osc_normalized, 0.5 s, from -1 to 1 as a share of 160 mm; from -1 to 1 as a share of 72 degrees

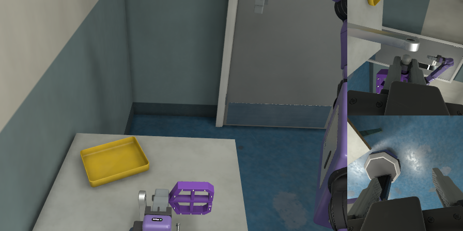R 425 -404 433, 0 0 -100, 0 -100 0, 94. L 453 370 254, 34 -92 -17, 6 -16 99, 18. Base. Camera 256 780 811, 31 -74 -60, -92 -39 1

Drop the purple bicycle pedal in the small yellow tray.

[0.000, 0.000, 0.000, 0.000, 0.000, 0.000, -1.00, -0.070, -0.075, 0.104, 0.049, 0.053, 0.064, 1.00, 0.000, 0.000, 0.000]
